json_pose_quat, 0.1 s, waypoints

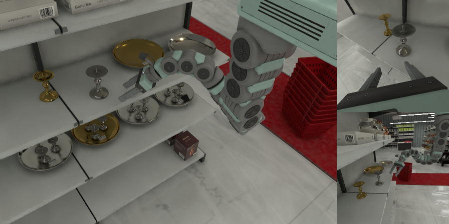R 577 133 87, 50 52 -69, 72 -70 0, 77. Base. Camera -244 626 882, 54 -49 -69, -62 -78 8
{"arm": {"position": [0.577, 0.133, 0.087], "rotation": [0.156, -0.846, -0.358, -0.363], "gripper": 0.077}, "base": [0.000, 0.000, 0.000]}

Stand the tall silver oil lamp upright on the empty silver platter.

{"arm": {"position": [0.627, 0.134, 0.080], "rotation": [0.140, -0.859, -0.325, -0.369]}, "base": [0.001, -0.001, 0.000]}
